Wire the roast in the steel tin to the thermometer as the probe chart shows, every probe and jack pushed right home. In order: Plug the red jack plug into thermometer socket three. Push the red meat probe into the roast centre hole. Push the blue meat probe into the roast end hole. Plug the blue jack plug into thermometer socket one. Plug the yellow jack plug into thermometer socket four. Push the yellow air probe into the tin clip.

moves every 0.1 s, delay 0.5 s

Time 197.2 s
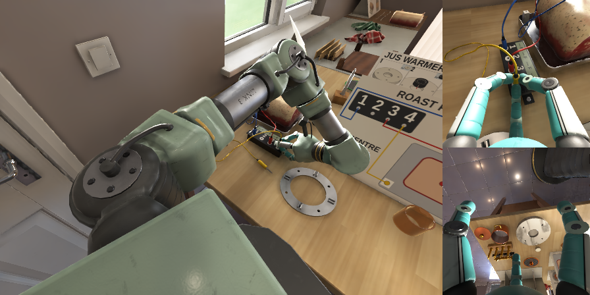C548 R623570184500600500485500599142t500418647i571541647m429541647e597539124 L552622368455555571559458569009t500511646i510493645m488493644e530544349 E557548

L498502501494500496500t502476484i475523476m511507493
L498503500t502478486i477523479
Lt502478486m510507494
L499503500499500499500t502478486m509506494
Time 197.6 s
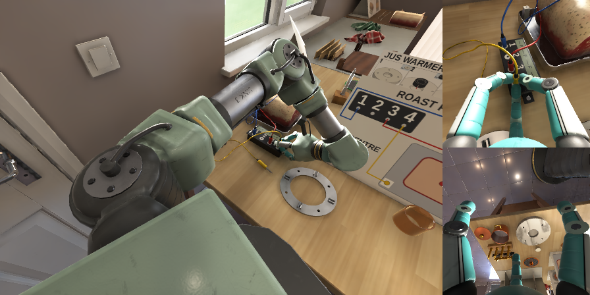C548 R623570184500600500485500599142t500418647i571541647m429541647e597539124 L552623368457560567557460572009t500511646i511494645m488493644e525544353 E557548

Lt502478486
Lt502478486
L498503500t502478486m508506495
Lt503477486
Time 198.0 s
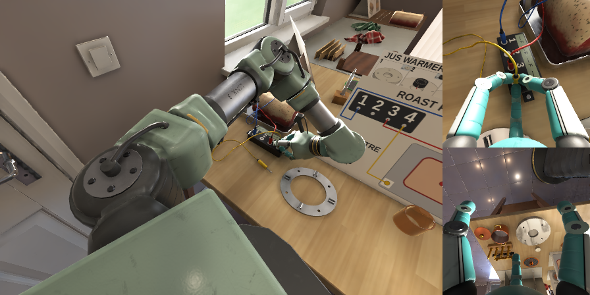C548 R623570184500600500485500599142t500418647i571541647m429541647e597539124 L552623368460566564556462574008t500511645i511494645m489493644e523544355 E557548

Lt503477485m507506495
Lt503477485
L499499501t502483490i480515485m505504497
L498497501498500499500t501494497i493507496m502501499
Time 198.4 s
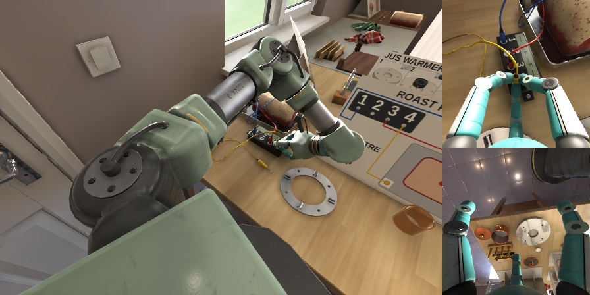C548 R623570184500600500485500599142t500418647i571541647m429541647e598539124 L552623368461566564556462574008t500511645i511494645m490494644e522544355 E557548

L498496501495500497500t500501500i501500500m499500500
L498495501491500494500t500502500i502500500m498499500
L497494501488500492500t500503500i503500500m497498500
L496494502484500490500t500504500i503500500m497498500
L495495502481500488500m500500499
L495495503479499487500t500503500i502499500m501500500
L496495502478500487500t500503500i502499500m498499501
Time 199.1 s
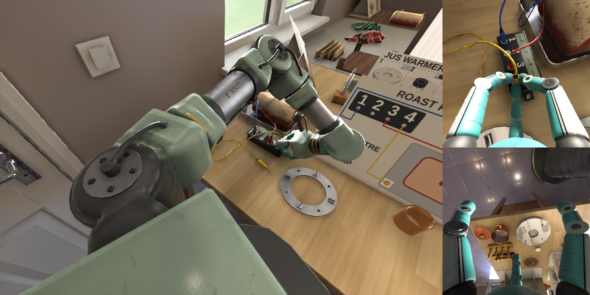C548 R623570184500600500485500599142t500418647i571541647m429541647e597539124 L552623368462569561555464575011t500513646i512492646m489493644e519543357 E557548

L497495502478500486500m497499502
L496496503479500486500t500502501i502499501m497499502
L496496503480500487500m497499502
L496497503482500488500m498499501
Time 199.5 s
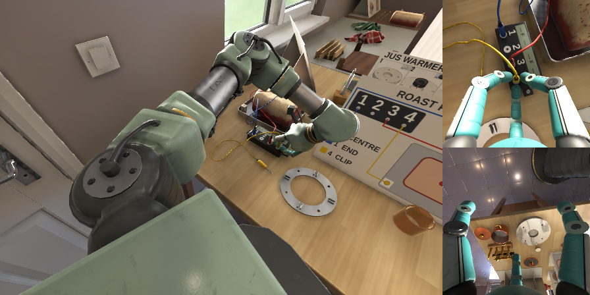C548 R623570184500600500485500599142t500418647i571541647m429541647e597539124 L551621368472585544551474582017t500517646i515492646m487492644e504544364 E557548

L497498502485500490500i500499500
L498498501488500493500i500499500
L499498500493500496500
hold
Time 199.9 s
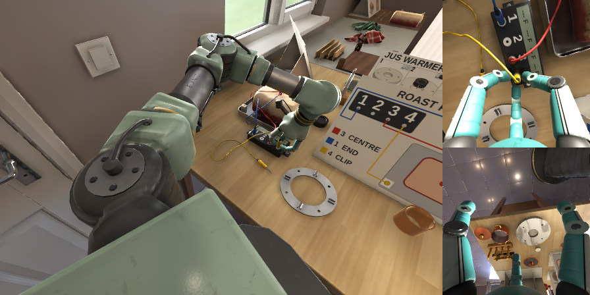C548 R623570183500600500485500599142t500418647i571541647m429541647e597539124 L551620368488597519547489587022t500520646i517491646m484491646e489547368 E557548

hold
hold
hold
hold
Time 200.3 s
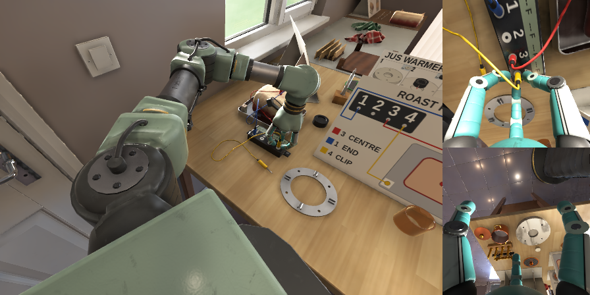C548 R623570183500600500485500599142t500418647i571541647m429541647e598539124 L551620368499600500547500588024t500520647i517490647m483490647e482550369 E557548

L498500500
hold
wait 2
L499499501t500496500i496502500m504502500
L499500502t500496499i495503498m506503498
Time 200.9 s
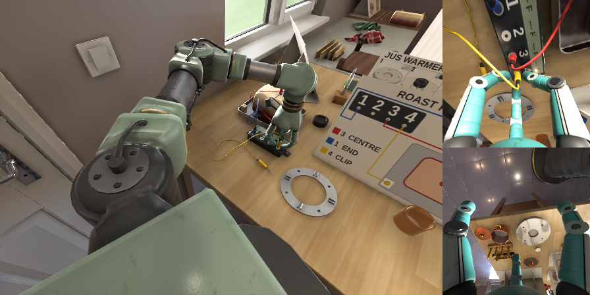C548 R623570184500600500485500599142t500418647i571541647m429541647e597539124 L551620368500600499546501589024t500520647i517490647m482490647e481550369 E557548

Lt500486494i483510491m517510491
Lt500495500i496503500m504502500
Lt500501501i502499502m498499502
Lt500493496i491505494m510506494
Lt500482488i476514481m524514481
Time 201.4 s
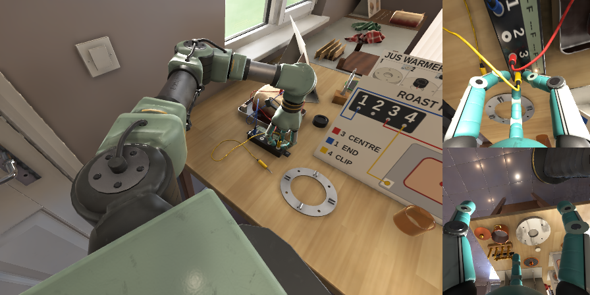C548 R623570184500600500485500599142t500418647i571541647m429541647e597539124 L551620369500600499547501589021t500518647i516491647m484491647e481550369 E557548

Lt500475483i470518473m530518473
Li472516475m529517474
L499498499i472516476
Lm528517475
